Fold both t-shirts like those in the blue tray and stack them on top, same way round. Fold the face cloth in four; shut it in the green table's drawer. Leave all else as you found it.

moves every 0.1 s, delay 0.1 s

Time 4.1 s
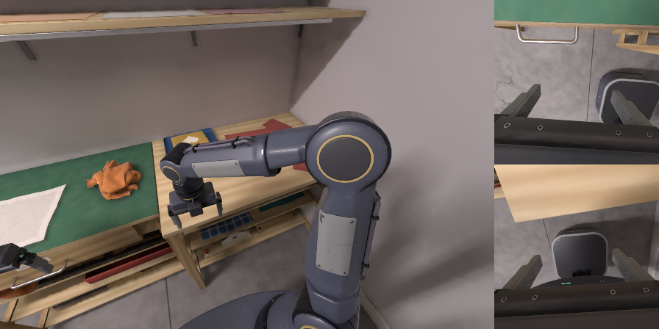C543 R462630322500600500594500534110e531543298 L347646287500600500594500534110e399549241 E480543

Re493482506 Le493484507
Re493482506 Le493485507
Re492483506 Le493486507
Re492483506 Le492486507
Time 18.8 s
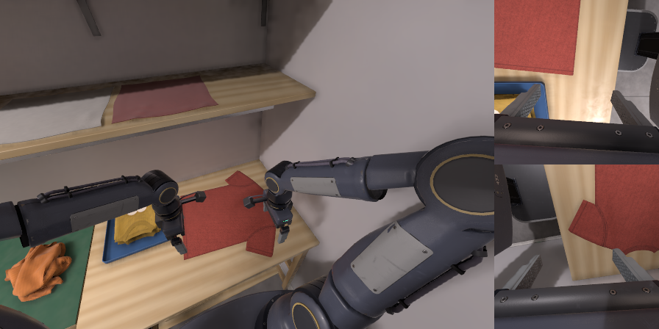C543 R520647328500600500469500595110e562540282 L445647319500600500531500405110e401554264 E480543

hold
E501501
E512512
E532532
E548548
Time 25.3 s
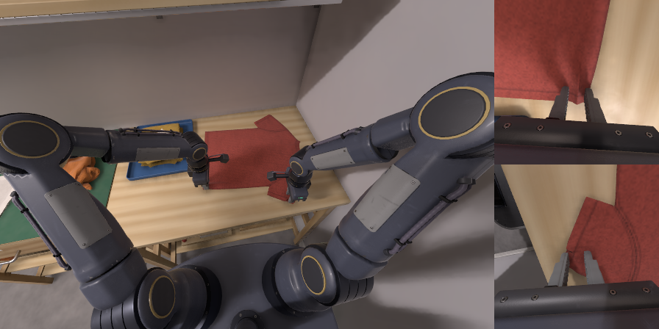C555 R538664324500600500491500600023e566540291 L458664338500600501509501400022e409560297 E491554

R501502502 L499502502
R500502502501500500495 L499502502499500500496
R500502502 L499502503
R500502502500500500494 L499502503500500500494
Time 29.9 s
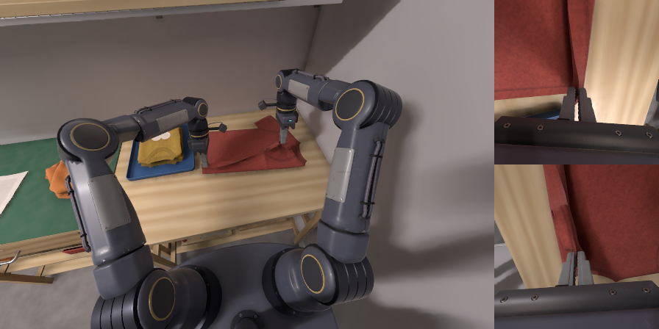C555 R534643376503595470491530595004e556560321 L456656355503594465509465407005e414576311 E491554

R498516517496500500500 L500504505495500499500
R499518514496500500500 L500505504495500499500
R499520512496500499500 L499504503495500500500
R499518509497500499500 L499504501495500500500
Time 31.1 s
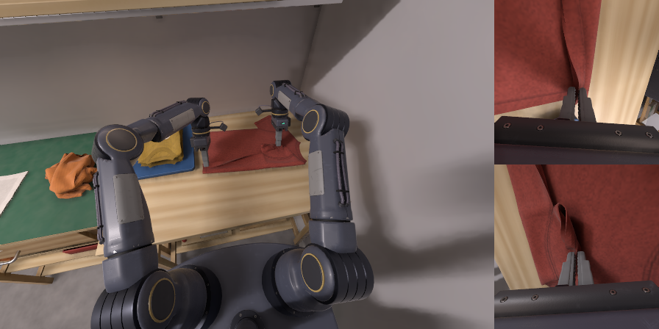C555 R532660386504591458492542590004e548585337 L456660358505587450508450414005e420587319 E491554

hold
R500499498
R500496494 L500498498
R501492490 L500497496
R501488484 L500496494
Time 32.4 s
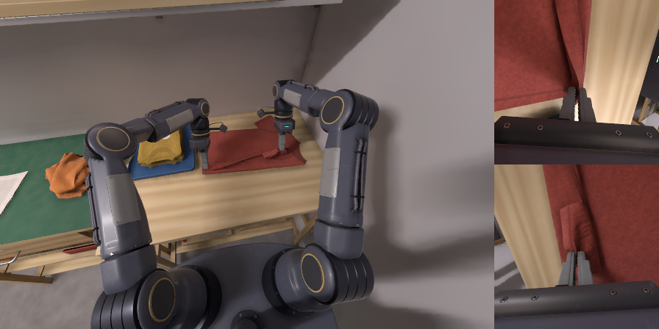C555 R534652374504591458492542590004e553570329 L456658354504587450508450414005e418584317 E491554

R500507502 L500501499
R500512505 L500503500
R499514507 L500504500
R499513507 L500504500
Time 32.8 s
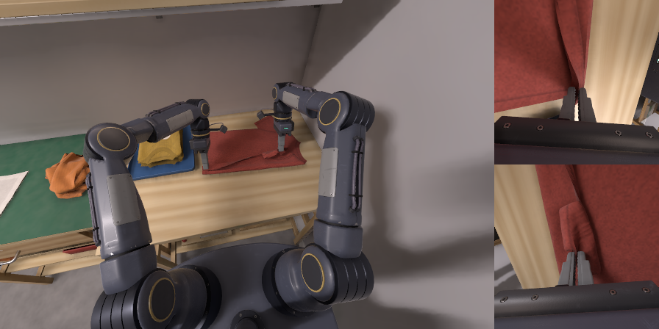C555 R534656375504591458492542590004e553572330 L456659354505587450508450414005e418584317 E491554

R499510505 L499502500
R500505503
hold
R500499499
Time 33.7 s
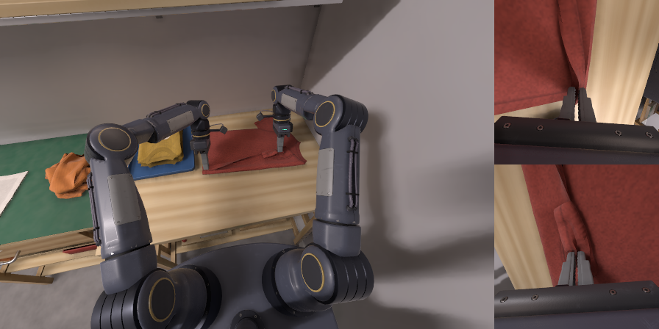C555 R533659377504591459492541591004e552575332 L456660354504587451508451413005e418585317 E491554

R501480491508500501500 L500499499506500500500
R502477488510500501500 L500499499507500501500
R501477486510500501500 L500498498507500501500
R502478484511500501500 L500498497507500501500
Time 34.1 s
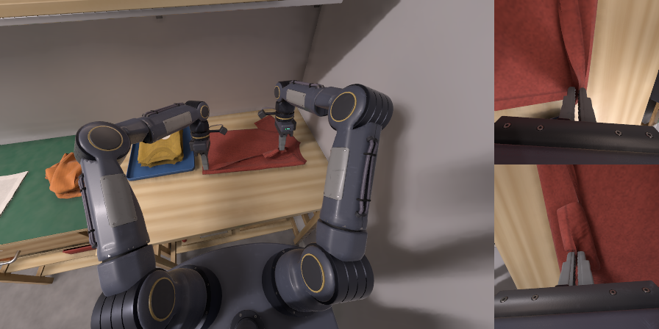C555 R534651373503595470491530595004e556564325 L456660354504591458508458410005e416581315 E491554

R502481483511500501500 L500498497508500500500
R502484482511500501500 L501498496508500500500
R502486482510500501500 L501497495507500500500
R502489479507500501500 L500497494507500501500e492491491
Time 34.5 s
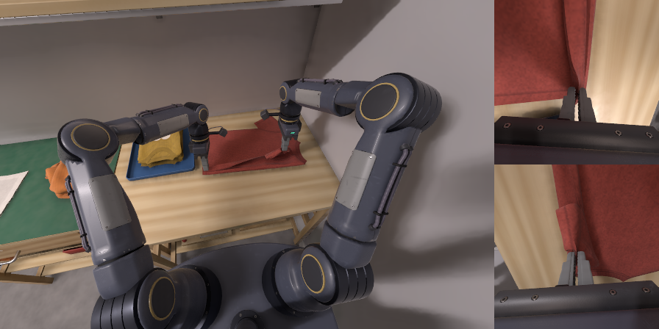C555 R535644367501599486491515599004e560552312 L456660353503595468509468406005e414576311 E491554

R502492477504500500500 L500497494507500501500
R502493475502500500500 L500497494508500501500
R502494473 L501496494508500501500
R502495473 L501496492506500500500
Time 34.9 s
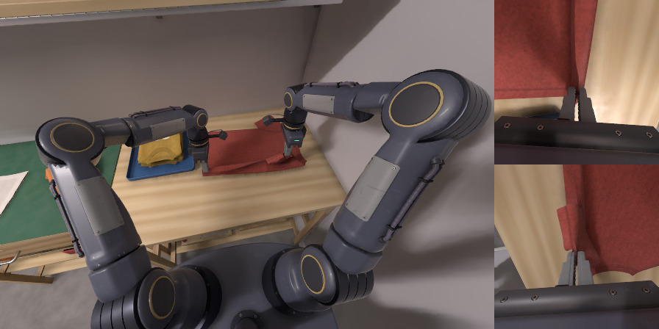C555 R536641358501600491491509599004e564545301 L456659351502598478509478403005e411572307 E491554

R502496475 L501496490
R502497480 L500497490502500500500
R501499485 L501498492
L500498495
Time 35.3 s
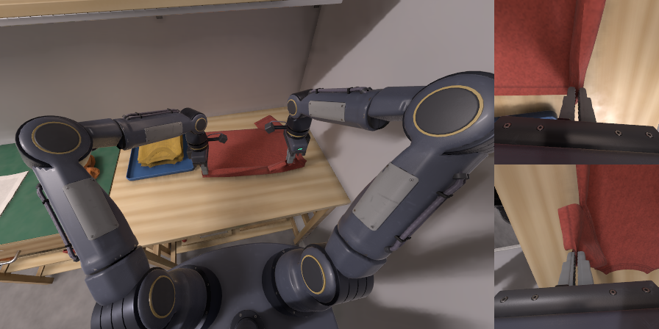C555 R537639349501600491491509599004e566541293 L456657348502599483509483402005e409567303 E491554

R500499497
hold
hold
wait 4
R500500502499500500500 L500500501499500500500
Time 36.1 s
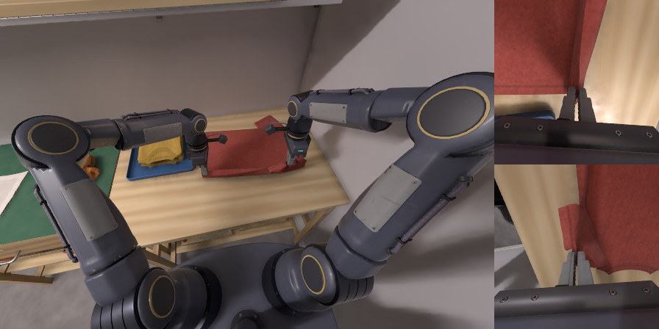C555 R537639347501600491491509599004e566541292 L456657347502599483509483402005e409567303 E491554

R500501506498500500500 L500501502498500500500
R499502511496500499500 L500501504496500500500
R499503515495500499500 L499501505495500499500
R499505518494500499500 L499502507494500499500
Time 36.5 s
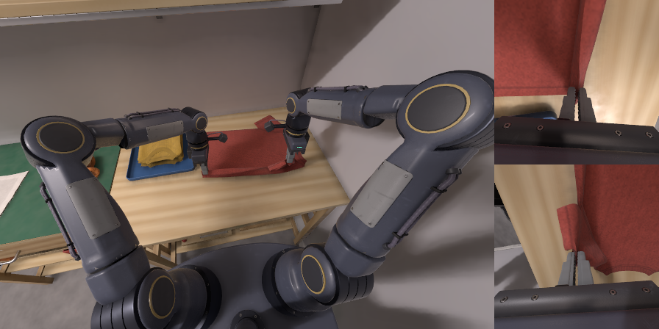C555 R536640351502599487491513599004e565542296 L456658349502598479509479403005e410568304 E491554

R499506519493500500500 L499502508493500500500
R499507519493500500500 L500502507493500500500
R499508520493500499500 L500502505493500499500
R499509519493500499500 L499502504493500499500
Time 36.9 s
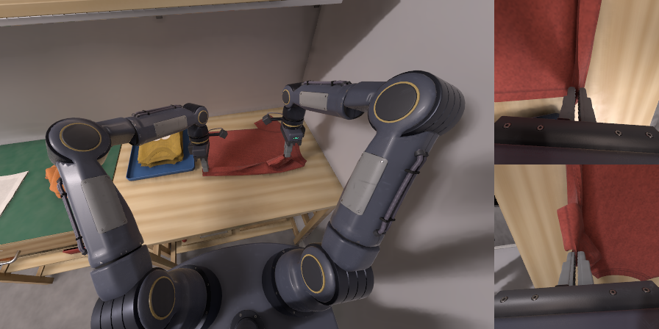C555 R536643359502597477491523597004e562548307 L456659352503595470509469405005e412574309 E491554

R498510519493500499500 L499501503493500499500
R499511518493500499500 L500501502492500500500
R499512518493500499500 L500501501492500500500
R499514517493500500500 L500502501493500499500
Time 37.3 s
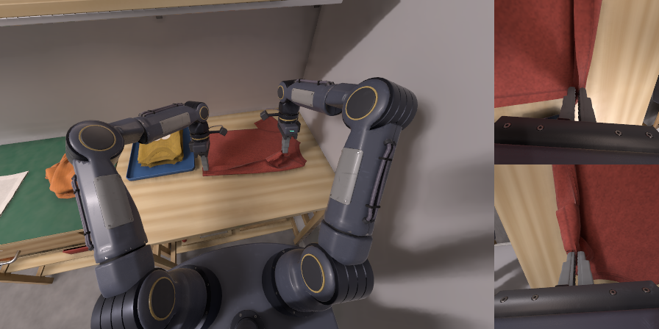C555 R535647367503594467491533594004e558557318 L456659353504591459508459409005e415579313 E491554

R498515516493500500500 L500501501493500499500
R498515515494500499500 L500501501493500499500
R499516515494500499500 L500501500493500500500
R499515513494500499500 L499501499493500500500
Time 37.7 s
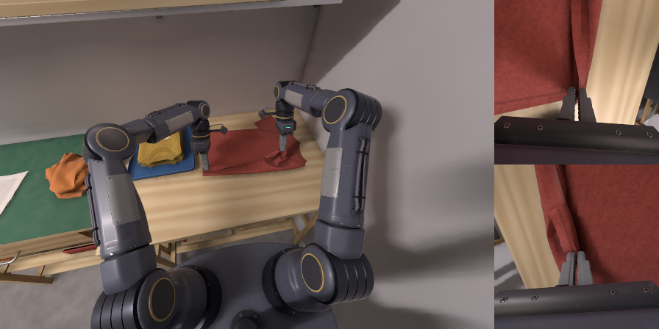C555 R535654374504591458492542590004e554569328 L456660354505587450508450414005e418584317 E491554

R499514510494500499500 L500500499494500500500
R499510506496500500500 L500500499496500499500
R500507504497500500500 L500499499497500499500
R500503502
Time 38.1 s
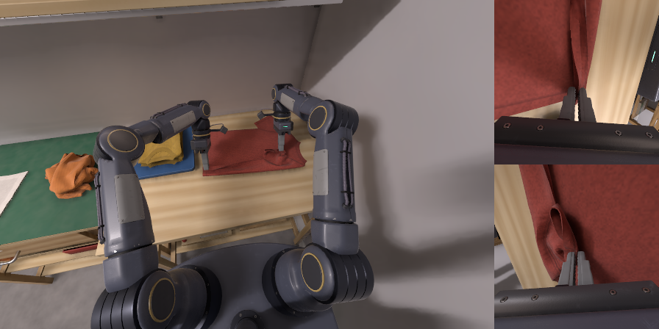C555 R535659378504587451492549587004e550580335 L456660354505582444507443418005e420588319 E491554

hold
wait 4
R499499499
hold
hold
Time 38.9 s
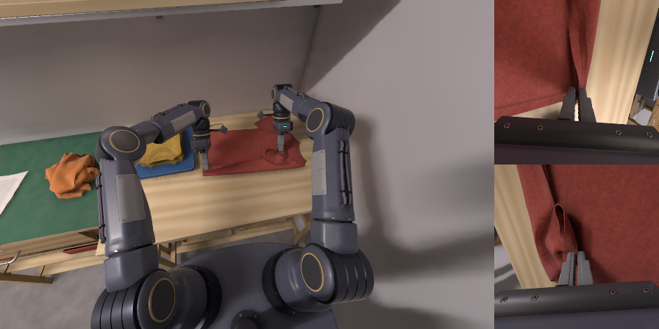C555 R534660379505587450492550586004e550583336 L456660354506582443507443418005e420589319 E491554

hold
R500498500501500500504 L500499499502500501503
R500498500503500500511 L499499500504500501510
R500498501504500500500 L499498501507500501500
R499498501506500501521 L500498501508500500514
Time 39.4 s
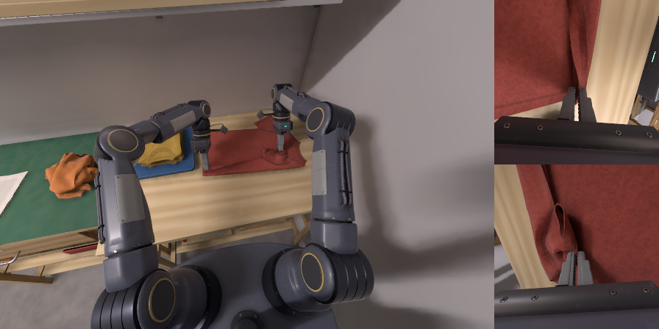C555 R534659379505587452492549587004e550582335 L456660354505583445508445417011e420588319 E491554

R499497502506500501500 L500497502509500500500
R500496502506500501510 L500497502509500501509
R500498502506500500500 L499497502509500501500
R500498502506500500505 L500497502509500501506
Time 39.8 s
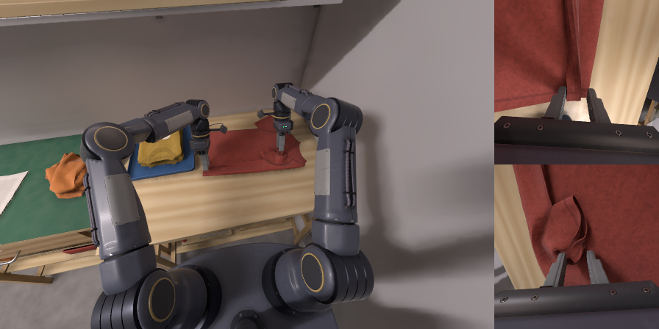C555 R534659380504591459491542591035e551577333 L456660355504589455508455411035e417582316 E491554

R499498501505500500500 L499498502508500500500
R500498501504500501500 L500498501506500500500
R500499500
R500499500501500500500
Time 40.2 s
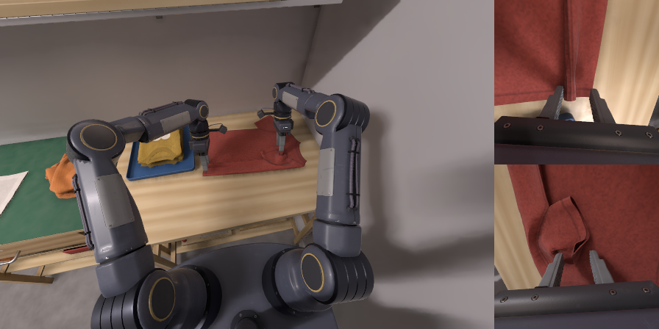C555 R534658381503594465491535593040e552574331 L456659356503594465508465407041e415578313 E491554

hold
R500499499
hold
hold
hold
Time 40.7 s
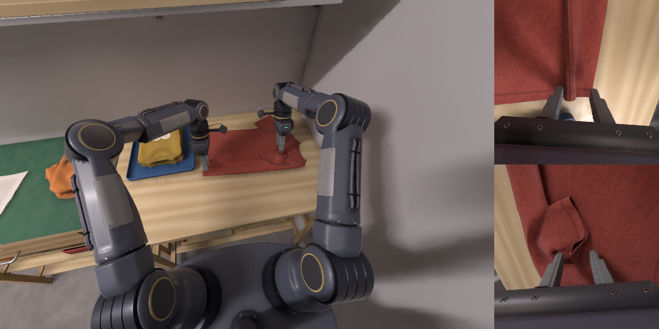C555 R534658381503594466491534594040e552574331 L456659356503594466508466406041e415578313 E491554

R501499499
hold
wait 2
R500500499502500500500 L499500500502500500500
R500501499505500501500 L499501501505500501500
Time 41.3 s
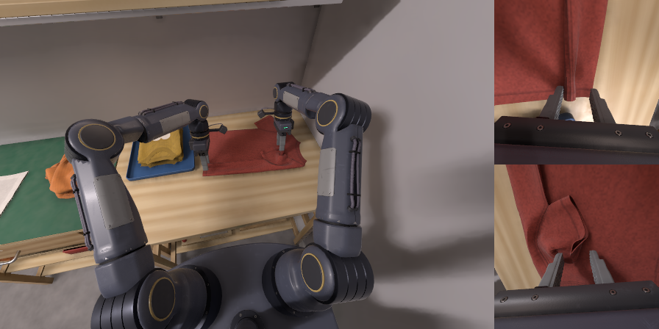C555 R534658381503594466491534594040e553574331 L456659356503594466508466406041e415578313 E491554

R499502500508500501500 L500502501508500501500
R499504502511500501500 L500503501510500501500
R499504502512500501500 L499502503511500501500e492492491
R500503502512500501500 L499502503511500501500
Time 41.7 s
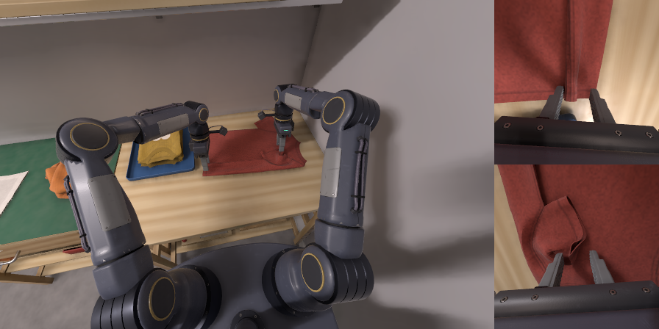C555 R534660382502597476491524597040e555569328 L456660357502597475509475404041e414575310 E491554

R500503502513500501500 L500502504512500501500
R500502503512500501500 L500501504512500501500
R499501504510500501500 L499500504511500501500
R499501507508500501500 L499500506509500501500
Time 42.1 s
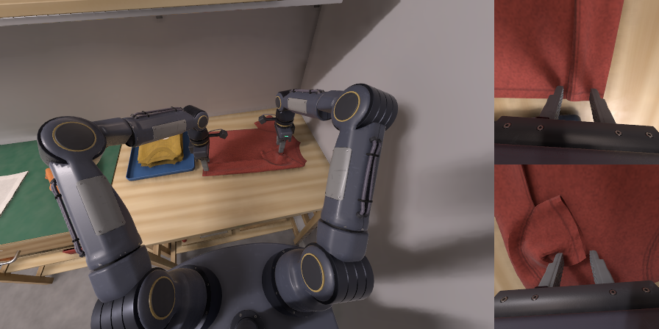C555 R534661383501600493491507599040e557563323 L456661359501600492509491401041e412571307 E491554

R498501518 L498500515506500500500
R498501527 L498499523
R497501528 L497500524
R498500521 L499499518
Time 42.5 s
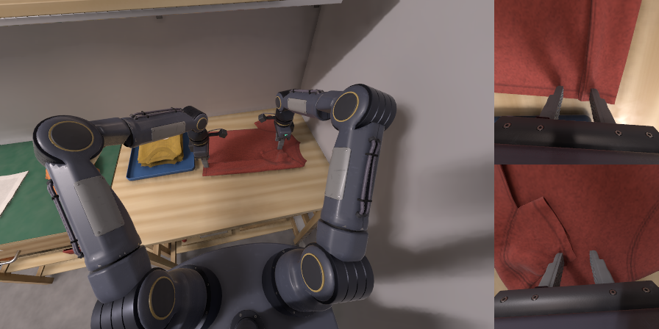C555 R533662391500600500491500600040e556565325 L455661365500600500509500400041e412570307 E491554

R499496512501501500500 L499496510500498500500
R499492506501503501500 L500492505500496499500
R499488504500505501500 L500489504500495499500
R499485505500507502500 L500486504501494499500
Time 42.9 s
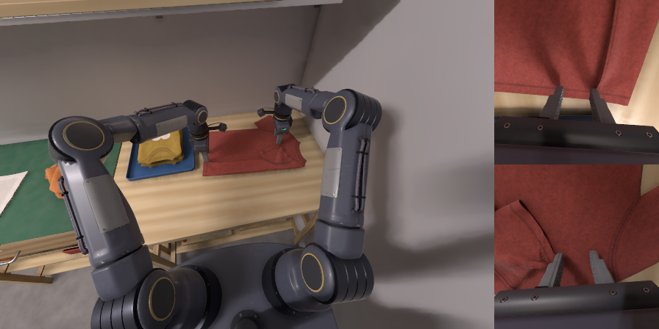C555 R533661397499600500493500600040e555569328 L454660370501600500512500401041e414573309 E491554

R499483506500509502500 L500484506501492498500
R499481507501510502500 L499482507501490498500
R498484509501512503500 L499484509501488497500
R497490510501513504500 L500489509501487497500
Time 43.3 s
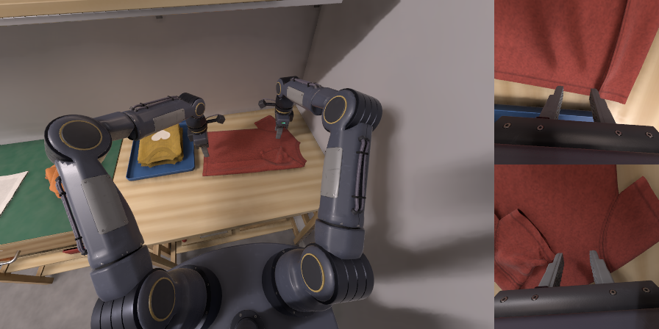C555 R532654400497600500504500600040e554569328 L454654373503600501522500403041e414571308 E491554

R497494512502514504500 L500494511502486497500
R497496513503515504500 L501496512503485497497
R497496513504515504500 L500497513503485497500
R497497512504514504497 L500497513503485498500
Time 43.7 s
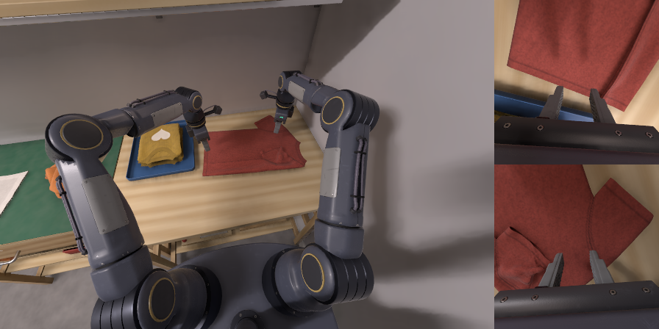C555 R531651405492600504524498597040e554570329 L454651378507600505541501409041e415570308 E491554

R496497512504514504500 L500498512503486498500e501504503
R496497513504515504500 L501497513504485497500
R496497513504515504500 L500498513504485497500
R496497512503514504500 L500497513504485498500
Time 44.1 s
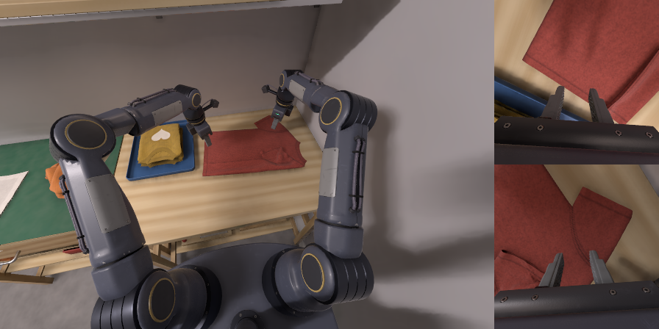C555 R530650410488599511541495591040e553571329 L454650383508599509557503418038e416571309 E491554

R496497512504514504500 L501497513503486498500
R496497513504514504500 L501498514503486497497
R496498513504514504500 L500499513503485497500
R496498513504515504497 L500498513504485497500
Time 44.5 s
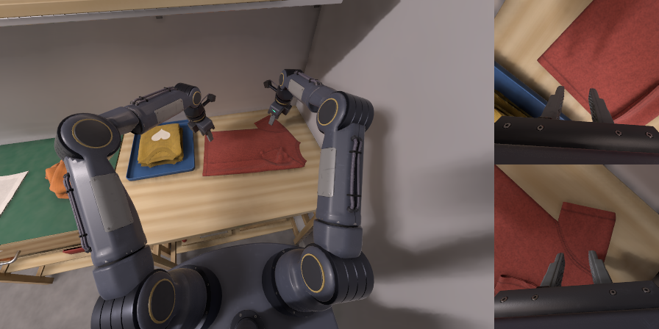C555 R528650416485597519561494579037e552572330 L455649389509598517575504434038e418572310 E491554

R496498512504515504500 L500498513504486497500
R497497513504515505500 L500498514504485498500
R497498513503514504500 L500499513503485498500
R498498513504514504500 L500498513503486498500
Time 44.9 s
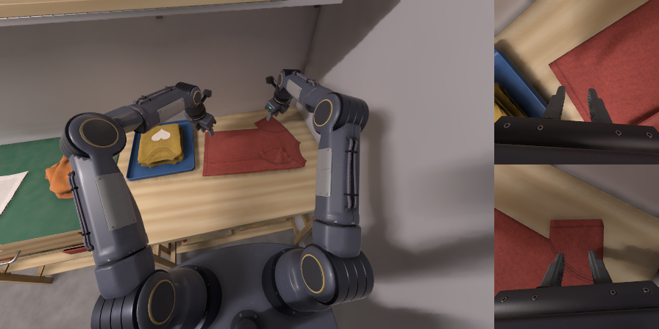C555 R527649422484595527577494563034e550573331 L455649395509597524587504452035e420572311 E491554

R496498513504514504500 L499498513503486497500
R497498513504514504500 L499498513504485497497
R497498513504514504500 L499499513504485497500
R498499512504515504500 L498499513504486498500
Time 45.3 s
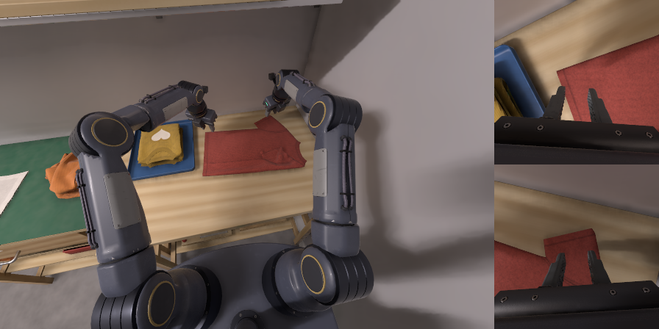C555 R525649428485593535588496547034e548574332 L455649401507595529596502471035e423573313 E491554

R499499513504515504500 L497501512503486498500
R499501512503514503500 L498503511503486499500
R499507511503512502500 L498509510502487499500
R499513509502510501500 L498513508502489500500
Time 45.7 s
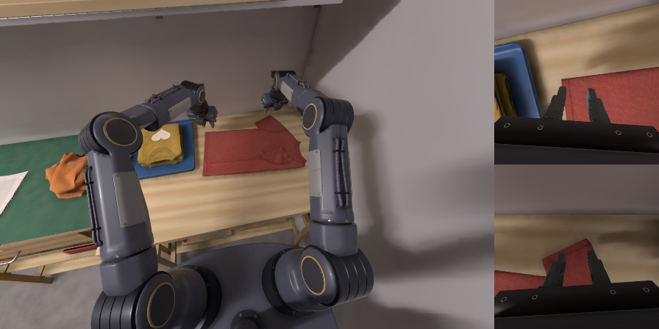C555 R525649433489590542596500527034e544576333 L454649407503594535600500491032e427574314 E491554

R500516508502509500500 L497515507502491500500
R500515507502508500500 L499514506502493500500
R500512505502507500500 L498511504501494500500e503511506
R500508503501505500500 L499508502501495500500e502509505
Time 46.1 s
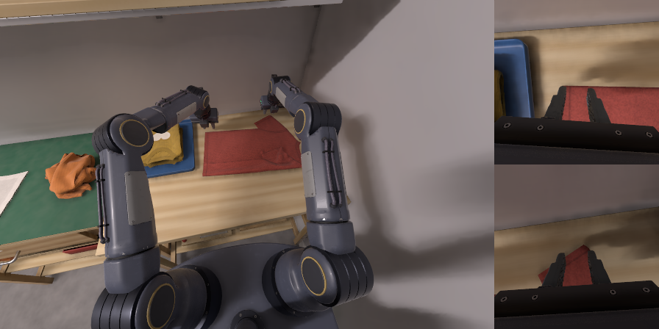C555 R525655437494589546599500514034e541581335 L453655410498593537600500505032e430577317 E491554

R500503501
L500501499
hold
hold
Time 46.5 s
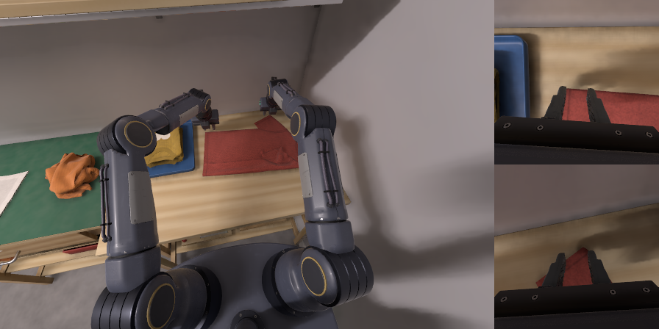C555 R525658438496588547600500509034e539583336 L453658411497593537600500509032e431579318 E491554

R500501498 L500501499
R500503498 L500503499
R500505498 L500505499
R500506497 L499506499
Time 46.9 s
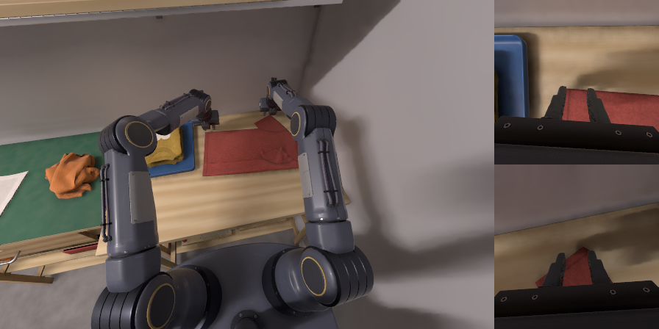C555 R525658438496588547600500509034e539583336 L453659411497593537600500509032e431579318 E491554

R500506497 L500506499
R501506497 L500506498
R501507497 L500506498
R500506497 L500506499
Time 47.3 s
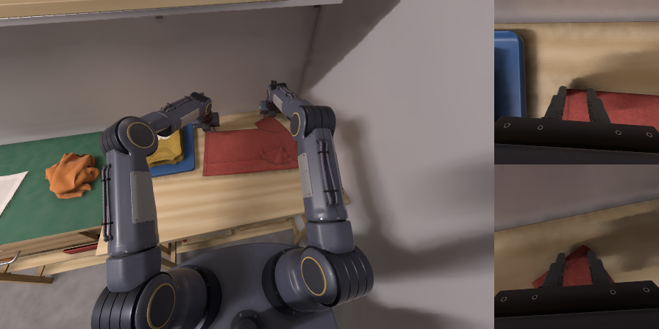C555 R525662437496588547600500509034e539584336 L453662411497593537600500509032e431580319 E491554

R500505497 L500506499
R500503497500500500497 L500504499
R500502498
hold
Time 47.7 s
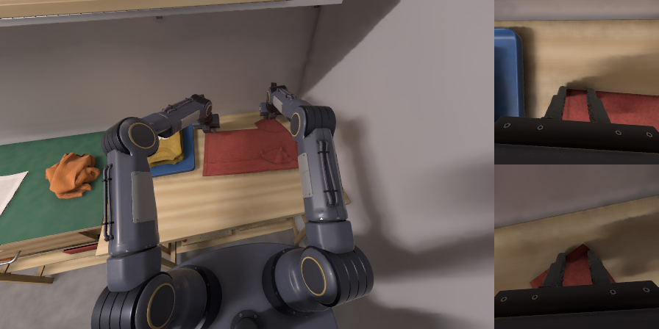C555 R525663437496588547600500509034e539584336 L453663411497593538600500509031e431581319 E491554

hold
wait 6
R500502498500500500496 L500502498500500500495
L501502498
R501502498499500500490 L502502499500500500490
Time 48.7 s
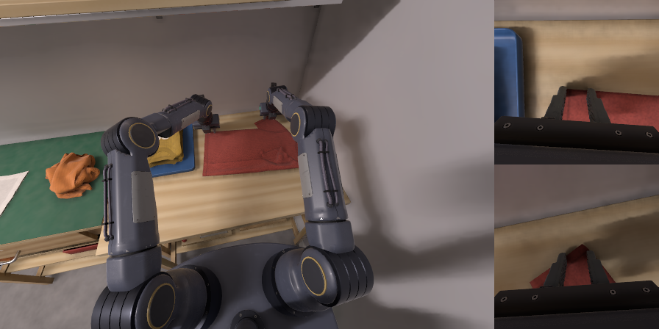C555 R525663437496588547600500509031e539584336 L453663411496592538600500509031e431581319 E491554

L503502499
R501502499500500500490 L504502499499500500494
R501502499500500500496 L504502499
R501502499500500500490 L504502499500500499495
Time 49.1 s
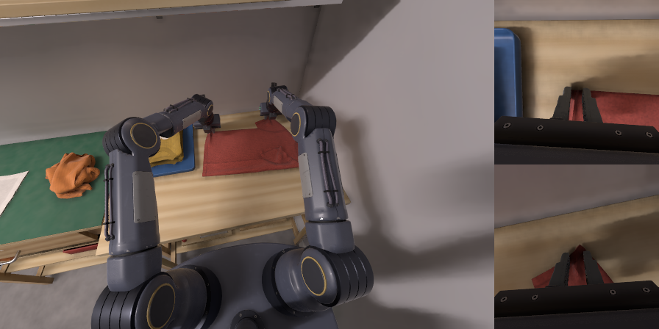C555 R525663437495588547600500509018e539584337 L454663411496593538600500510017e432581319 E491554

R501502498 L504502498
R501502498499500500494 L504502498500500500494
R502502499499500499494 L505502499499501500494
L505502499
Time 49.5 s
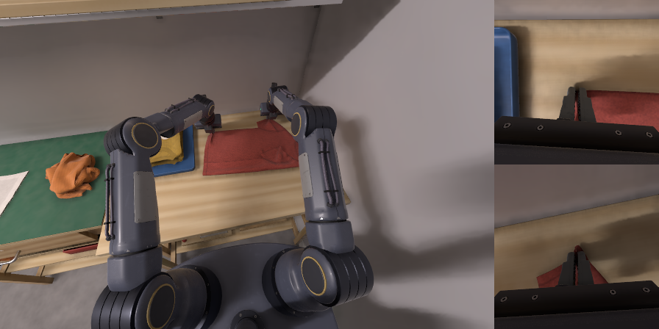C555 R525663437495588547600500509004e540584336 L455663411496592538600500510005e432581320 E491554

hold
L502502499500500500500
hold
hold
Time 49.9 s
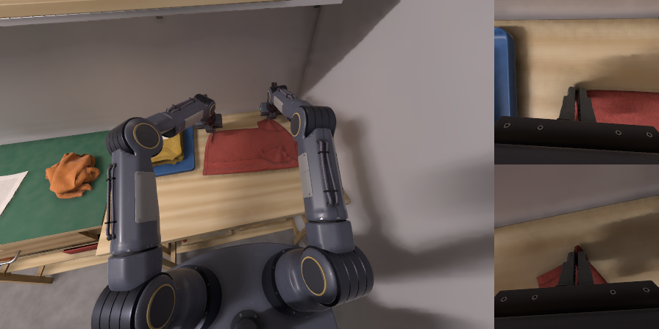C555 R526663437496588547600500509004e540584337 L456663412496593538600500509005e433582320 E491554

R501497497 L501500498
R501493495 L501498497
R501487494 L502495496
R501483494 L501493496
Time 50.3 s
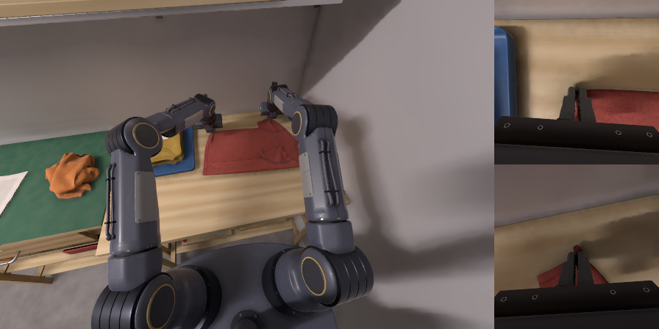C555 R526662436496588547600500509004e540583336 L456663411496593537600500509005e433581319 E491554

R501481494 L500491496
R500483493 L500492496
R500485494 L501493497
R500488495 L500494497
